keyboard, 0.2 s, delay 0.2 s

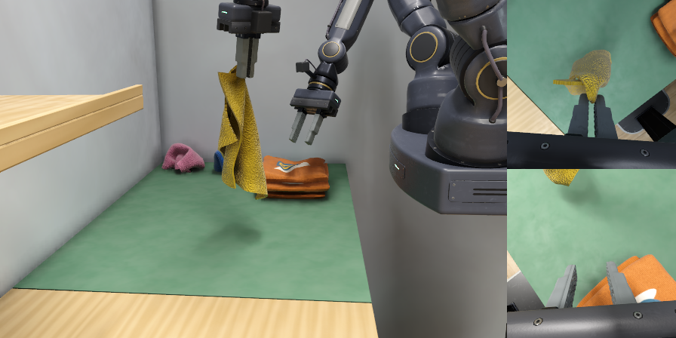R 110 249 1256, -39 82 -42, -74 0 67, 36. L -17 72 1020, -11 99 13, 79 0 62, 7. Base. Camera 1192, 0 25 97, 100 2 0

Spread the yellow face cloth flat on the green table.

-
